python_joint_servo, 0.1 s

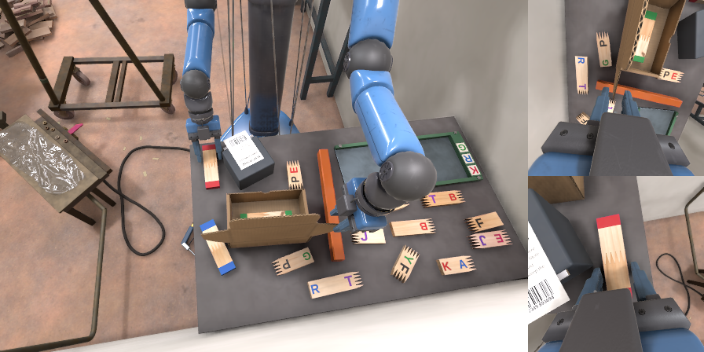R joints -4 -19 112 4 -63 -9, 423 -177 881, 50 10 -86, 20 -98 0, 53. L joints -1 44 66 11 -108 -78, 674 161 1067, 2 -19 -98, -99 -12 0, 26. Torso joints 785. Base. Camera 855 -21 1662, -43 2 -90, -3 100 3
right.servo_j([-0.067, -0.339, 1.960, 0.077, -1.096, -0.153])
right.gripper.move(0.053)
left.servo_j([-0.022, 0.764, 1.155, 0.197, -1.885, -1.360])
left.gripper.move(0.026)
torso.move(0.785)
base.move(0.000, 0.000, 0.000)

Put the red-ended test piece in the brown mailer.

right.servo_j([-0.067, -0.340, 1.960, 0.077, -1.095, -0.153])
right.gripper.move(0.013)
base.move(0.000, 0.000, -0.001)
